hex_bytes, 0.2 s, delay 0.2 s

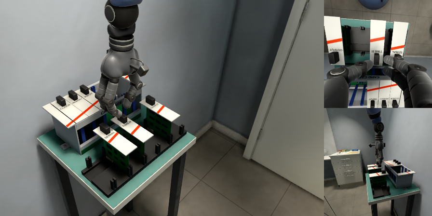R -96 480 616, -5 100 -5, -66 -7 -74, 24, tips 0 -24 176, 15 22 178, -15 22 178. Camera 652, 3 62 79, 100 -4 0

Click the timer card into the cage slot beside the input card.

8047F189C800800800D83800800800800800800800800800
